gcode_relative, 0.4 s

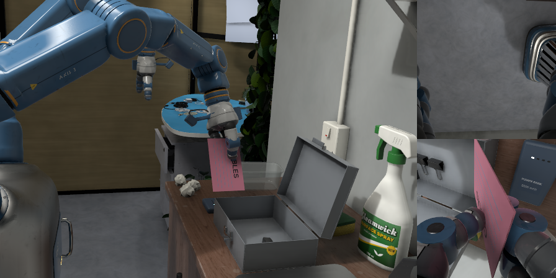R 562 68 155, 19 -37 -91, -6 92 -39, 0, tips 0 -12 116, 15 9 120, -15 9 120. L 420 590 214, 0 0 -100, 0 -100 0, 115, tips 0 72 116, 15 -71 117, -15 -71 117. Camera 261 -894 449, 24 94 -26, 97 -24 5

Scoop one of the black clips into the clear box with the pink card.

T1 G91 G1 X12.0 Y-84.2 Z-2.1 A9.7 B-0.3 C0.1 S0.0
